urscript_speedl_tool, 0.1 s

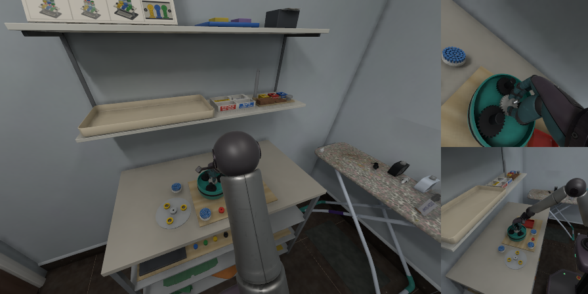R -41 649 631, -1 100 1, -32 -2 95, 12, tips 15 33 124, 24 60 125, 6 60 125, -10 43 56, -22 42 51. Base. Camera 741, 0 57 82, 100 0 0

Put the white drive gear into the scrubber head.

speedl(in_tool([0.000, 0.000, 0.000, 0.00, 0.00, 0.00]), a=5)
rq_move(224)
set_thumb([0.000, -0.041, 0.010])
set_index([0.000, 0.030, 0.010])
set_middle([-0.002, 0.020, 0.010])
set_ring([0.000, 0.000, 0.000])
set_little([0.000, 0.000, 0.000])
set_base([0.000, 0.000, 0.00])
